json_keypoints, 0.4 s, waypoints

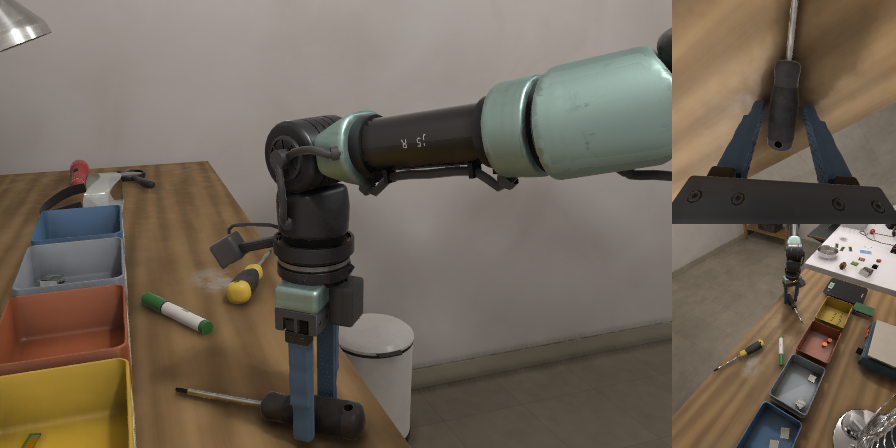R 473 -70 919, 0 0 -100, -64 -76 0, 44. Camera 618 420 1262, -31 -90 -30, -95 32 0
{"arm": {"points": [473.1, -70.2, 1039.2, 494.0, -45.3, 919.3, 452.6, -94.5, 919.1]}}

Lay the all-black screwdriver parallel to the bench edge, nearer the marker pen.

{"arm": {"points": [473.6, -69.7, 1036.7, 480.0, -62.4, 916.6, 466.8, -77.6, 916.7]}}
